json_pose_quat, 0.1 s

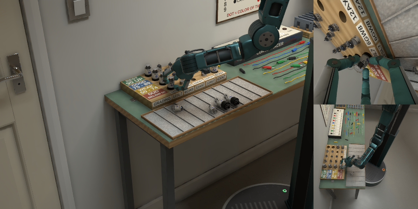R 437 -196 71, 35 -53 -78, 53 80 -30, 30, tips 0 -26 152, 16 9 150, -22 12 152. Base. Camera 588 1357 859, -4 -87 -49, -100 8 -4
{"arm": {"position": [0.437, -0.196, 0.071], "rotation": [0.247, 0.227, 0.915, -0.226], "gripper": 0.030, "thumb": [0.000, -0.026, 0.152], "index": [0.016, 0.009, 0.150], "middle": [-0.022, 0.012, 0.152]}, "base": [0.000, 0.000, 0.000]}

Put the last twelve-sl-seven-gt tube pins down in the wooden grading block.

{"arm": {"gripper": 0.040, "thumb": [0.000, -0.030, 0.152], "index": [0.024, 0.013, 0.151], "middle": [-0.027, 0.015, 0.152]}}
